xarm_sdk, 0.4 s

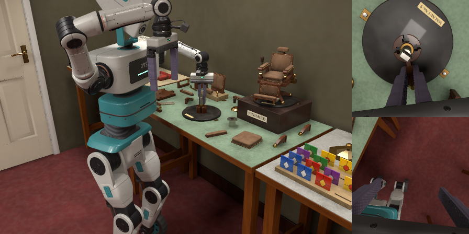R 388 -208 390, 0 0 -100, 0 -100 0, 128. L 212 452 57, 0 0 -100, -93 -36 0, 13. Base. Camera 1017 -1180 753, -47 78 -40, 86 50 -4
right.set_servo_cartesian([388.4, -208.3, 389.6, -179.9, -0.1, -0.1])
right.set_gripper_position(850)
left.set_servo_cartesian([212.5, 452.5, 56.6, -179.8, 0.1, -68.6])
left.set_gripper_position(87)
base.move(0.0, 0.0, 0.0)

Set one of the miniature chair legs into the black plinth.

left.set_servo_cartesian([212.4, 452.4, 46.1, -179.8, 0.1, -68.6])
left.set_gripper_position(0)
base.move(-0.1, 0.0, 0.0)
